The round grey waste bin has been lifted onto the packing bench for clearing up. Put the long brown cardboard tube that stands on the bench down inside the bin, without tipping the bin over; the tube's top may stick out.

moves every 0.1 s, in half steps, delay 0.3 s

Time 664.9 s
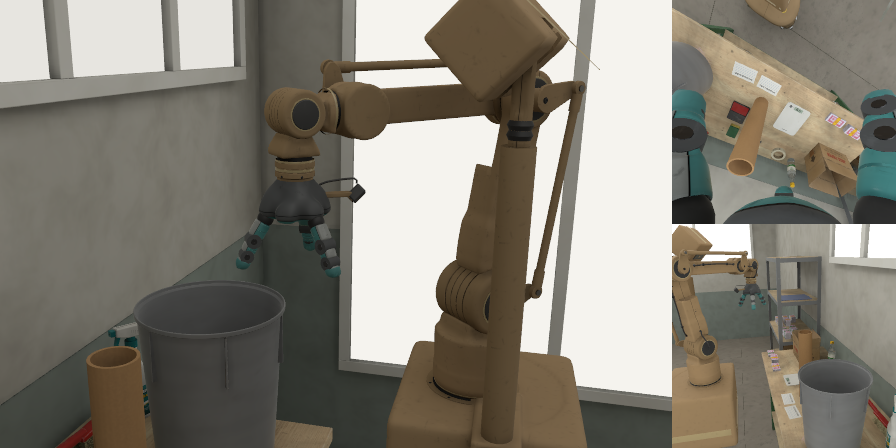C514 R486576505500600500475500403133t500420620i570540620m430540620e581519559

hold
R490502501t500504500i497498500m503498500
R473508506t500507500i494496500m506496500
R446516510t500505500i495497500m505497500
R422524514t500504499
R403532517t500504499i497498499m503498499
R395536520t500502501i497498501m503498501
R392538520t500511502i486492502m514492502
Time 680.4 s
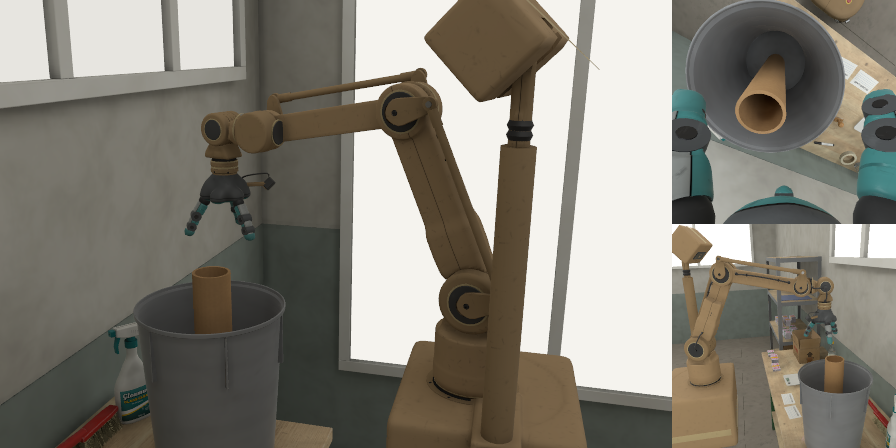C514 R441596621500600500476500403133t500419620i570540619m431540620e535526569

done
